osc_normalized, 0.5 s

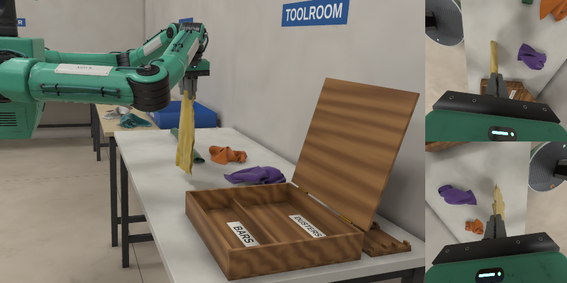R 633 -72 1191, 6 18 -98, -100 -3 -6, 3. L 628 34 1192, 7 -17 -98, 100 1 6, 4. Base. Camera 309 -1423 1378, 28 93 -24, 96 -28 4

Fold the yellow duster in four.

[0.000, 0.000, 0.000, 0.000, 0.000, 0.000, 0.99, 0.000, 0.000, 0.000, 0.000, 0.000, 0.000, 0.90, 0.000, 0.000, 0.000]
